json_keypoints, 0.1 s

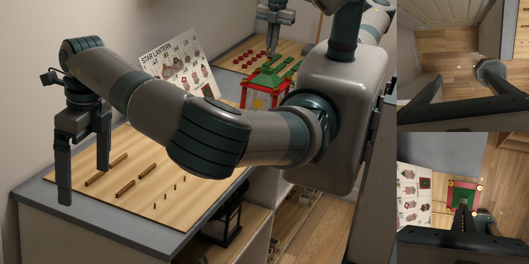R 387 -698 291, 0 0 -100, -100 8 0, 3. L 426 475 392, 0 0 -100, 0 -100 0, 128. Base. Camera -131 1378 1068, 31 -83 -47, -92 -38 8
{"right": {"points": [386.8, -698.8, 411.5, 398.9, -699.4, 291.5, 375.7, -697.4, 291.4]}, "left": {"points": [426.2, 475.4, 511.9, 426.1, 401.3, 392.0, 426.0, 549.3, 391.9]}, "base": [0.0, 0.0, 0.000]}

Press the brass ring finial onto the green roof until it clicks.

{"right": {"points": [387.1, -702.4, 401.3, 397.5, -703.8, 281.3, 377.3, -702.1, 281.2]}, "left": {"points": [426.4, 475.6, 511.8, 426.2, 401.6, 391.8, 426.0, 549.6, 391.8]}, "base": [-0.2, 0.0, 0.000]}
